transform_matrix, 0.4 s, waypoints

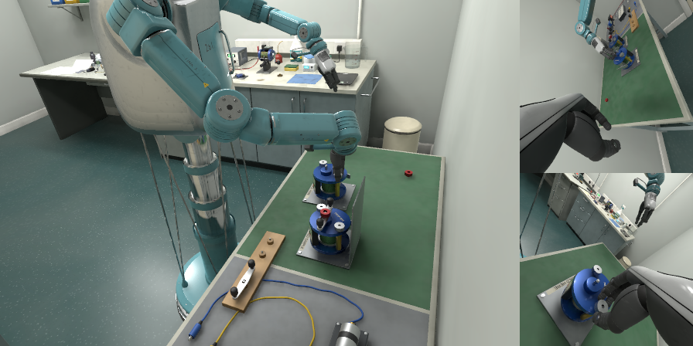R 480 -138 99, 0 0 -100, 6 100 0, 19, tips 15 29 124, 24 63 126, 6 63 125. L 459 298 210, 31 14 -94, -42 91 0, 11, tips 16 -28 124, 16 -65 125, 6 -43 74. Base. Camera 459 -999 656, -20 82 -53, 98 18 -9
right matrix: -0.998 0.063 0.004 0.480 0.063 0.998 0.002 -0.138 -0.004 0.002 -1.000 0.099; gripper: 0.019; thumb: 0.015 0.029 0.124; index: 0.024 0.063 0.126; middle: 0.006 0.063 0.125
left matrix: -0.853 -0.420 0.310 0.459 -0.395 0.907 0.144 0.298 -0.341 0.000 -0.940 0.210; gripper: 0.011; thumb: 0.016 -0.028 0.124; index: 0.016 -0.065 0.125; middle: 0.006 -0.043 0.074
base: 0.000 0.000 0.000

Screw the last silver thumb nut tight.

right matrix: -0.828 0.561 0.000 0.480 0.561 0.828 -0.003 -0.138 -0.002 -0.002 -1.000 0.098; gripper: 0.001; thumb: 0.016 0.041 0.120; index: 0.023 0.058 0.123; middle: 0.006 0.058 0.123
left matrix: -0.853 -0.420 0.310 0.459 -0.395 0.907 0.144 0.297 -0.341 0.000 -0.940 0.210; index: 0.015 -0.065 0.125
